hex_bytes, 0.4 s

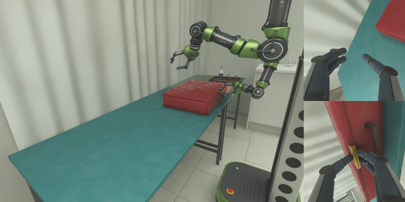R 535 360 1208, -76 36 55, 19 92 -34, 8, tips 0 -12 145, 12 11 147, -12 15 148. L 143 115 1009, -66 57 48, 64 77 -4, 38, tips 0 29 146, 12 -27 147, -12 -27 147. Base. Camera 473, -1 33 94, 100 4 0

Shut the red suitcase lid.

80B80A7F97EE802804DCB80077981180088981280088B8128008008008008008001AC8009A080480064F7FF80065D806800800800
